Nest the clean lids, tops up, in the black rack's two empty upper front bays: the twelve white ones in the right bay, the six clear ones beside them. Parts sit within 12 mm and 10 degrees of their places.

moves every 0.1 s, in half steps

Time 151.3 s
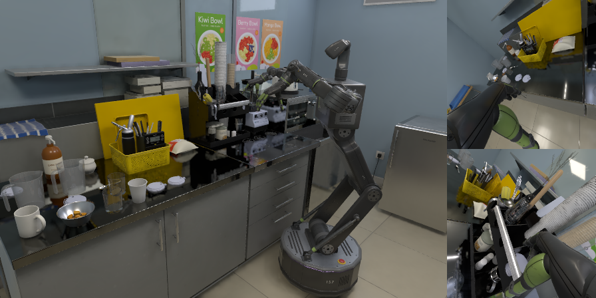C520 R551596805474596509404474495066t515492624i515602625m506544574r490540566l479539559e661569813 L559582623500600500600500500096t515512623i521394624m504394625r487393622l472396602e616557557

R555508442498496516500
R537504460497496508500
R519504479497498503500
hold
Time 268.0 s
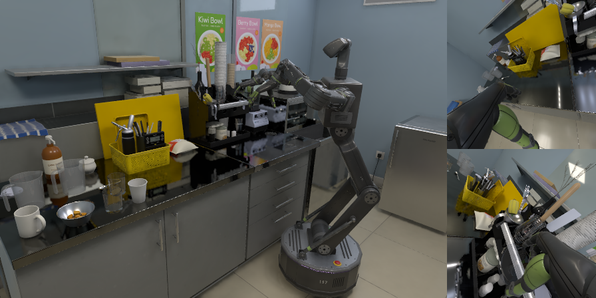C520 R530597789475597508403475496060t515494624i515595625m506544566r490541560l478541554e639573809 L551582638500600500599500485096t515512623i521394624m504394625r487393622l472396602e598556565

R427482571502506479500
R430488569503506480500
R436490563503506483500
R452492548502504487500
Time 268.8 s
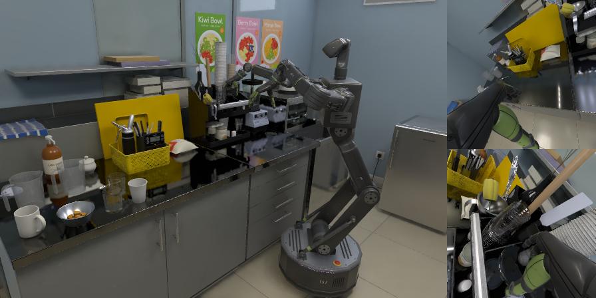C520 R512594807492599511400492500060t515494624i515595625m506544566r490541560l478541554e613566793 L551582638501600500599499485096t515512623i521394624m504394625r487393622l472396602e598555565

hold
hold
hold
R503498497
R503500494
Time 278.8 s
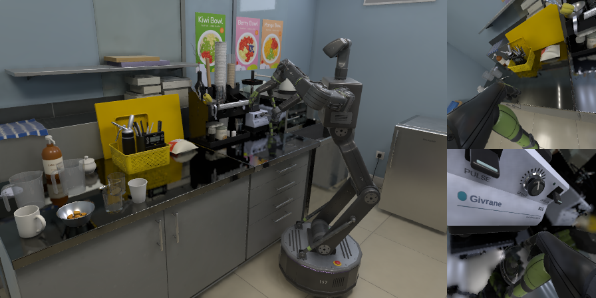C520 R597676839500600500502500600071t515488623i515604624m506543574r490541566l479539559e660584812 L551582638501600500599499485096t515512623i521394624m504394625r487393622l472396602e598556565

hold
Rt500508502i499496501
R501496499t500516501i499488501
R501494499t500515501i500488501
Rt500507500i500490500
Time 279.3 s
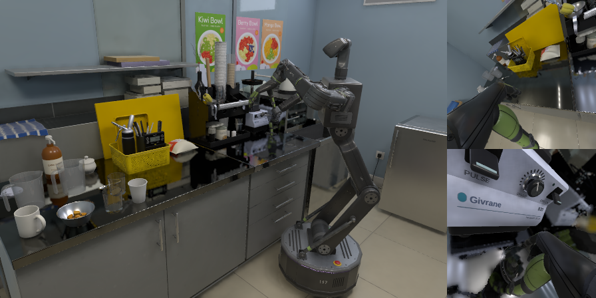C520 R597676839500600500502500600057t515498624i515597625m506543574r490541566l479539559e660583812 L551582638501600500599499485096t515512623i521394624m504394625r487393622l472396602e598556565

Rt500502501i500498501
Rt500504501i500496502m500500497r500500497l500501498
Rl501500497
R501494499t500508501i501492501m500500497r500500497l501500497
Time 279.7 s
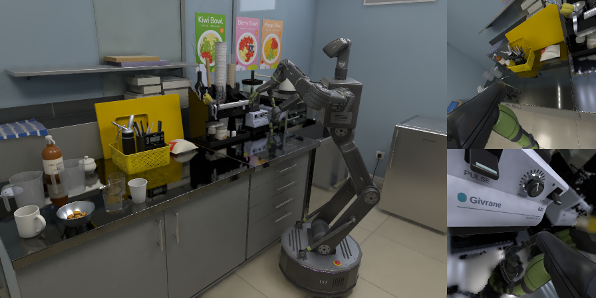C520 R597676839500600500502500600058t515498624i515597626m506543572r490541564l479539558e660583812 L551582638501600500599499485096t515512623i521394624m504394625r487393622l472396602e598556565

R501486499m500500497r500500497l501500498
R500472497m500500497l500501498
R502446496m500500497r500501497
R500420494
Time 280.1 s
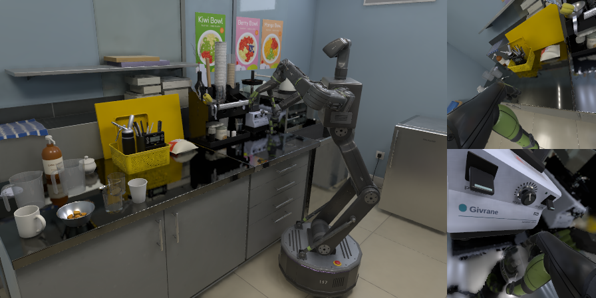C520 R597670839500600500502500600057t515498624i515596626m506543568r490541561l479540555e663581812 L551582639501600500599499485096t515512623i521394624m504394625r487393622l472396602e598556565

R492404486m500501498l500501499
R485398478500498500500
R480410473501488501500
R477428470506476503500
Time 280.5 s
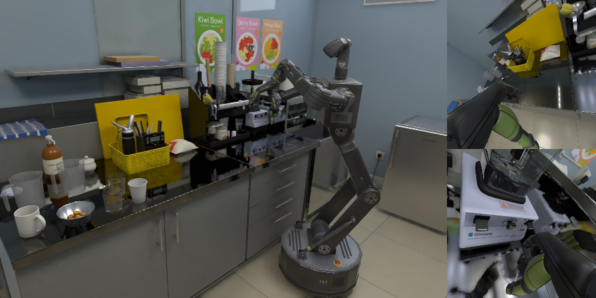C520 R594650835499600501498499600058t515498624i515596626m506544566r491541559l479541554e668575813 L551582638501600500599499485096t515512623i521394624m504394625r487393622l472396602e598556565

R474444467507468504500
R471450464507466504500
R467454459507466504500
R464454457508464503500
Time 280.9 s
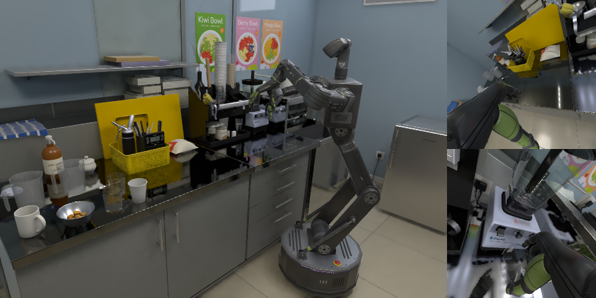C520 R587639828495600506474493596058t515498624i515596626m506544566r491541559l479541554e670572813 L551582638501600500599499485096t515512623i521394624m504394625r487393622l472396602e598556565

R462458454507464504500
R460460452507464504500
R460460452508464506500
R460460452508466506500t501508501i499493501
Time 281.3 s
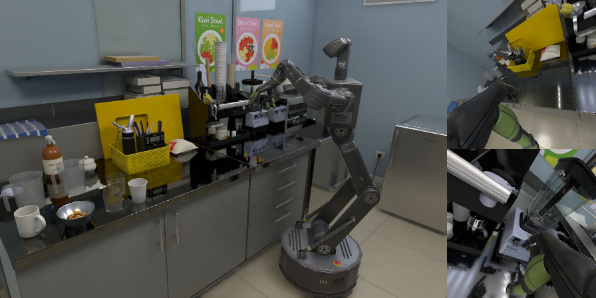C520 R578630818490599510449487585058t515498624i515596626m506544566r491541559l479541554e669572813 L551582638501600500599499485096t515512623i521394624m504394625r487393622l472396602e598556565

R460460452507466504500
R460460452507464504500
R459460451507464504500
R460460452507464504500
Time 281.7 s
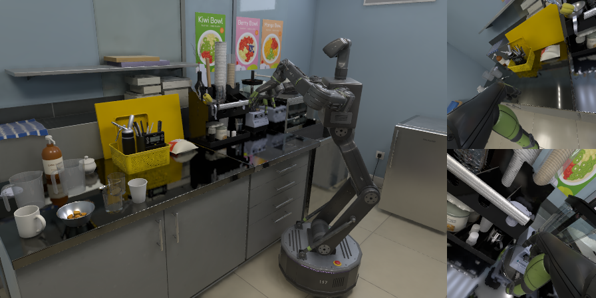C520 R568622808484598512429481568058t515498624i514596625m506544566r491541559l479541554e666573813 L551582638501600500599499485096t515512623i521394624m504394625r487393622l472396602e598556565

R460460452507464504500
R460460452507464507500
R459458454507466507500e477496499
R460460452507466504500
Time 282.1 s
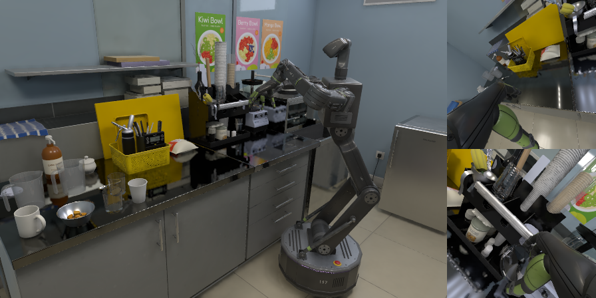C520 R559614798477597512415475546058t516498624i514596625m506544566r491541559l479541554e662573813 L551582638501600500599499485096t515512623i521394624m504394625r487393622l472396602e598556565

R462458454507464504500
R462462454507464504500
R460460458508466506500
R459462462508466506500
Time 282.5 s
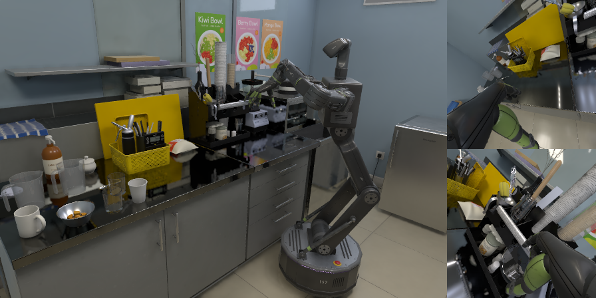C520 R550605788472595511407470520058t516498624i514596625m506544566r491541559l479541554e656573812 L551582638501600500599499485096t515512623i521394624m504394625r487393622l472396602e598556565

R458466473507464504500
R455468485507466504500
R442468503504478496500
R426468523503490486500
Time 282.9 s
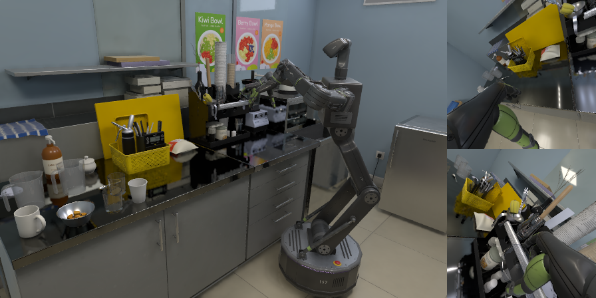C520 R539599785469595508405469497058t516498624i514596625m506544566r491541559l479541554e647574811 L552582638500600500599500485096t515512623i521394624m504394625r487393622l472396602e598556565

R418474544503500480500
R420480561502506479500t499508501i501493501e403482462
R427484569503506480500e409474456
R434488567503506483500
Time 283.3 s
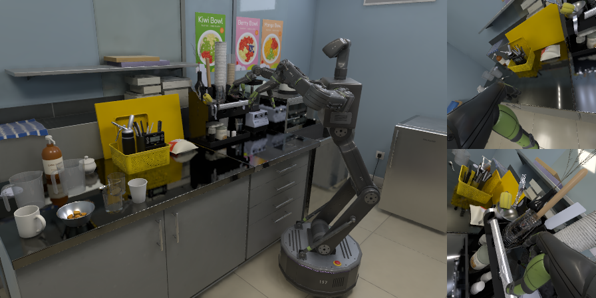C520 R521595797484598510401484498058t515498624i515596625m506544566r491541559l479541554e626570803 L551582638501600500599499485096t515512623i521394624m504394625r487393622l472396602e598556565

R452490554503506486500
R468494539502504490500
R482494522503502494500
hold
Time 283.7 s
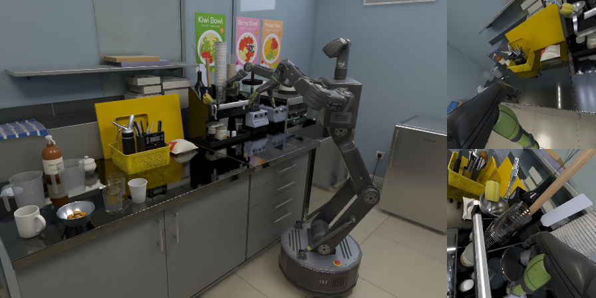C520 R513594806493599510400493500058t515498624i515596625m506544566r491541559l479541554e614566794 L551582638501600500599499485096t515512623i521394624m504394625r487393622l472396602e598556565

hold
hold
hold
hold
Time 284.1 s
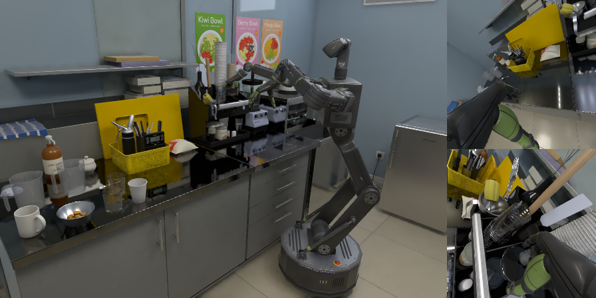C520 R513593806493599511400493500058t515498624i515596625m506544566r491541559l479541554e613566794 L551582638501600500599500485096t515512623i521394624m504394625r487393622l472396602e598556565

R503500500t501507501
R504500499
hold
hold
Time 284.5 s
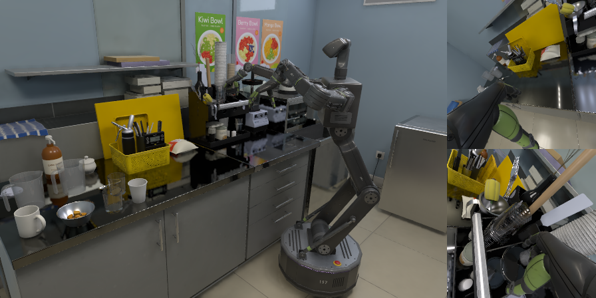C520 R513594806493599511400493500058t515498624i515596625m506544566r491541559l479541554e614566794 L551582638501600500599499485096t515512623i521394624m504394625r487393622l472396602e598556565

R503506500497502500500
R501514499
R501522499
R501526499499500499500
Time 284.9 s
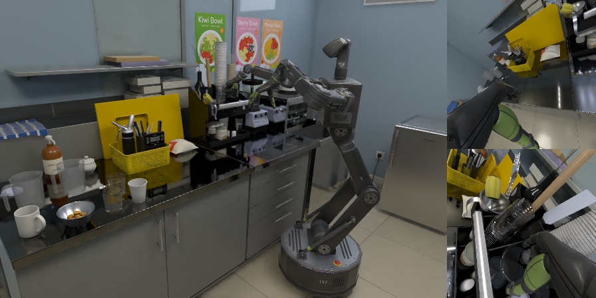C520 R513598806493599510400493501058t515498624i515596625m506544566r491541559l479541554e614567794 L551582638501600500599499485096t515512623i521394624m504394625r487393622l472396602e598556565

R501532499
R500538497
R501548499
R501556501499500499500
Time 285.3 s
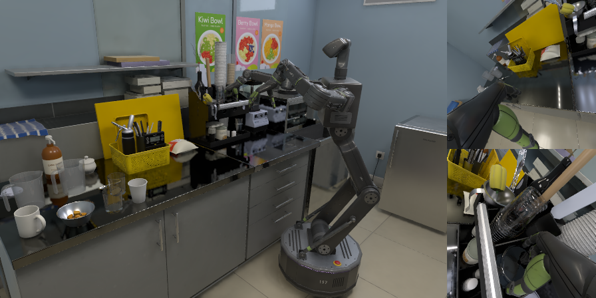C520 R513608806494599509400494501058t515498624i515596625m506544566r491541559l479541554e614572795 L551582638501600500599499485096t515512623i521394624m504394625r487393622l472396602e598556565

R501560501497500497500
R501558501
R503546500
R503528500500500500500
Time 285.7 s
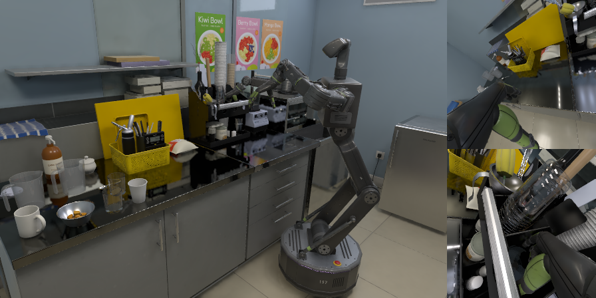C520 R512619807495600508400495501058t515498624i515596625m506544566r491541559l479541554e614577794 L551582638501600500599499485096t515512623i521394624m504394625r487393622l472396602e598556565

R504510499
R503500497
hold
hold
